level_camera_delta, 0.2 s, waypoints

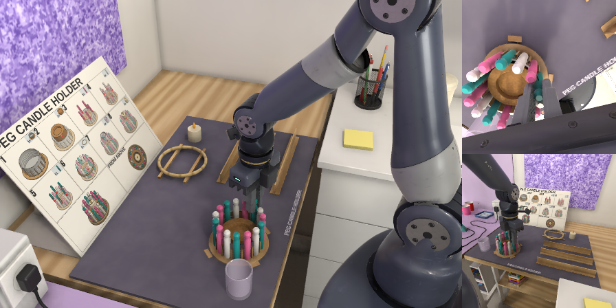R 45 677 719, 0 100 0, 65 0 76, 13. Base. Camera 1567, 0 60 80, 100 1 0

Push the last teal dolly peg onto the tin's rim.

R500513501500500500497 B500500500
